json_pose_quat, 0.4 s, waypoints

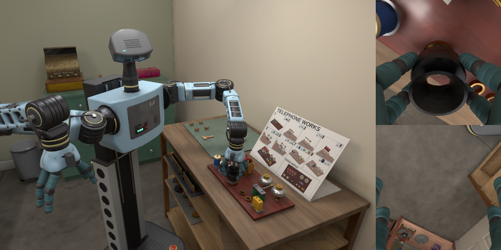R 250 -460 311, -1 1 -100, 0 100 1, 112, tips 19 -66 131, 19 66 131, -19 66 131, -19 -66 131. L 466 158 71, -2 0 -100, 100 9 -2, 40, tips 19 28 130, 19 -28 131, -19 -28 131, -19 28 131. Base. Camera 801 -739 735, -49 77 -41, 85 53 -1
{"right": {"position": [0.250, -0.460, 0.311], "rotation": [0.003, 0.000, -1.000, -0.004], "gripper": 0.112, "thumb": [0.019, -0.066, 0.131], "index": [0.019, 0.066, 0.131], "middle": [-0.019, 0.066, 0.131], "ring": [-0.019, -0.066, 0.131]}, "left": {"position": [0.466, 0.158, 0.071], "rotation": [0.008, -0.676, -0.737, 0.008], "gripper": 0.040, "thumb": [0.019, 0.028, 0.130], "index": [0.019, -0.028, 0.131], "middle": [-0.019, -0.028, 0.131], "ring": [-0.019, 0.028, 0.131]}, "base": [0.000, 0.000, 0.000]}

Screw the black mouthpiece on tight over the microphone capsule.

{"right": {"rotation": [0.002, 0.000, -1.000, -0.003]}, "left": {"position": [0.467, 0.157, 0.063], "rotation": [0.003, -0.676, -0.737, 0.005], "gripper": 0.025, "thumb": [0.018, 0.017, 0.127], "index": [0.019, -0.011, 0.125], "middle": [-0.019, -0.009, 0.125], "ring": [-0.019, 0.011, 0.126]}}
